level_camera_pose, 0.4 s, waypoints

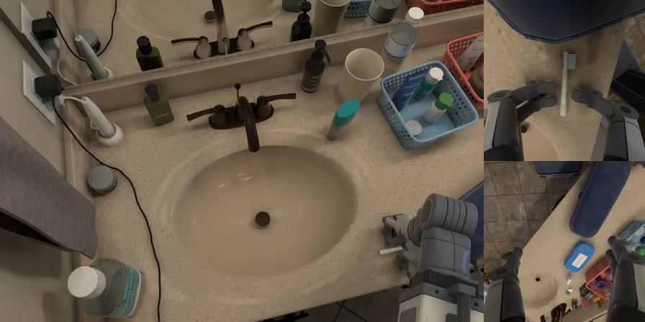R 627 606 208, 0 100 0, -85 0 53, 126, tips 0 -75 146, 12 74 147, -12 74 147. L 318 859 140, 1 100 -4, 19 -4 -98, 19, tips 0 18 129, 12 -18 131, -12 -18 131. Camera 859, -1 93 37, 100 1 0
R657652302500600500415500553126t500500500i500500500m500500500 L580715285501600496519496402019t500500500i500500500m500500500

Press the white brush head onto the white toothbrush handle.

L579715285501600496519496402008t500495500i500507500m500507500
